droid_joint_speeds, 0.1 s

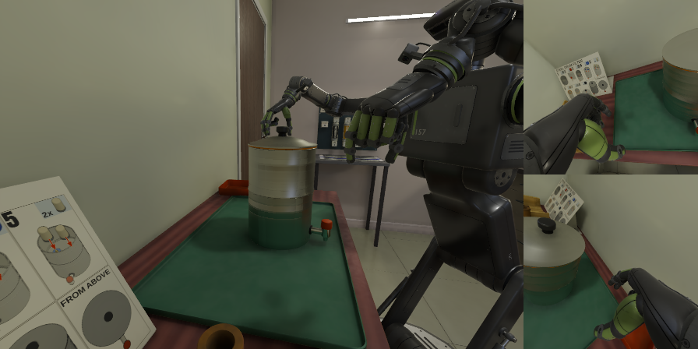R joints 127 86 -110 114 91 -65 28, 442 -360 313, 1 18 -98, 100 8 3, 79, tips 15 -1 124, 24 94 126, 6 94 125, -10 40 66, -22 39 59. L joints 82 57 -64 121 70 -80 60, 467 171 300, 0 -19 -98, -99 11 -2, 40, tips 15 -9 125, 15 -84 125, 6 -43 74, -10 -40 66, -21 -39 59. Torso joints 470. Base. Camera 766 503 359, -28 -93 -23, -96 28 1

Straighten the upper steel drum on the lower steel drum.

[0.00, 0.01, 0.01, -0.01, 0.01, -0.01, -0.02, 0.17, 0.000, 0.000, 0.000, 0.000, 0.000, 0.000, 0.000, 0.000, 0.000, 0.000, 0.000, 0.000, 0.000, 0.000, 0.000, 0.00, 0.00, 0.00, 0.00, 0.00, 0.00, 0.00, 0.59, 0.000, 0.000, 0.000, 0.000, 0.000, 0.000, 0.000, 0.000, 0.000, 0.000, 0.000, 0.000, 0.000, 0.000, 0.000, 0.000, 0.000, 0.000, 0.00]
